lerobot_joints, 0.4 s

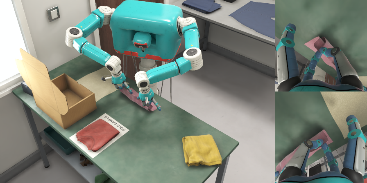R joints 89 33 -89 97 -76 70 98, 377 -42 55, -23 9 -97, -91 34 25, 0, tips 0 -2 122, 75 0 122, 0 7 123, -76 0 122. L joints 84 38 -85 82 -81 88 38, 465 161 54, -23 10 -97, 91 -34 -25, 0, tips 0 4 121, 75 0 122, 0 -4 122, -81 0 120. Torso joints 411. Base. Camera 1713 574 1257, -71 -27 -64, -34 94 -3
{"right_j1.pos": 88.9, "right_j2.pos": 32.5, "right_j3.pos": -89.3, "right_j4.pos": 97.1, "right_j5.pos": -76.0, "right_j6.pos": 70.5, "right_j7.pos": 98.1, "right_grip.pos": 0, "right_thumb_x.pos": 0.0, "right_thumb_y.pos": -2.2, "right_thumb_z.pos": 121.7, "right_index_x.pos": 75.2, "right_index_y.pos": 0.0, "right_index_z.pos": 121.9, "right_middle_x.pos": 0.0, "right_middle_y.pos": 6.6, "right_middle_z.pos": 123.1, "right_ring_x.pos": -76.1, "right_ring_y.pos": 0.0, "right_ring_z.pos": 121.6, "left_j1.pos": 83.8, "left_j2.pos": 38.3, "left_j3.pos": -85.0, "left_j4.pos": 82.0, "left_j5.pos": -81.0, "left_j6.pos": 87.7, "left_j7.pos": 38.5, "left_grip.pos": 0, "left_thumb_x.pos": 0.0, "left_thumb_y.pos": 4.2, "left_thumb_z.pos": 121.2, "left_index_x.pos": 75.2, "left_index_y.pos": 0.0, "left_index_z.pos": 121.9, "left_middle_x.pos": 0.0, "left_middle_y.pos": -4.0, "left_middle_z.pos": 122.1, "left_ring_x.pos": -81.3, "left_ring_y.pos": 0.0, "left_ring_z.pos": 119.8, "t1.pos": 411.3, "forward.pos": 0.0, "left.pos": 0.0, "turn_left.pos": 0.0}

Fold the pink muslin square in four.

{"right_j1.pos": 85.3, "right_j2.pos": 31.9, "right_j3.pos": -88.9, "right_j4.pos": 89.1, "right_j5.pos": -73.7, "right_j6.pos": 71.7, "right_j7.pos": 88.9, "right_grip.pos": 0, "right_thumb_x.pos": 0.0, "right_thumb_y.pos": 25.7, "right_thumb_z.pos": 95.9, "right_index_x.pos": 75.0, "right_index_y.pos": 0.0, "right_index_z.pos": 121.9, "right_middle_x.pos": 0.0, "right_middle_y.pos": -33.7, "right_middle_z.pos": 78.8, "right_ring_x.pos": -75.5, "right_ring_y.pos": 0.0, "right_ring_z.pos": 121.8, "left_j1.pos": 83.4, "left_j2.pos": 30.5, "left_j3.pos": -86.0, "left_j4.pos": 67.4, "left_j5.pos": -80.1, "left_j6.pos": 90.4, "left_j7.pos": 31.5, "left_grip.pos": 0, "left_thumb_x.pos": 0.0, "left_thumb_y.pos": -22.9, "left_thumb_z.pos": 97.1, "left_index_x.pos": 75.6, "left_index_y.pos": 0.0, "left_index_z.pos": 121.6, "left_middle_x.pos": 0.0, "left_middle_y.pos": 33.9, "left_middle_z.pos": 80.1, "left_ring_x.pos": -85.2, "left_ring_y.pos": 0.0, "left_ring_z.pos": 116.9, "t1.pos": 411.3, "forward.pos": 0.1, "left.pos": 0.0, "turn_left.pos": 0.0}
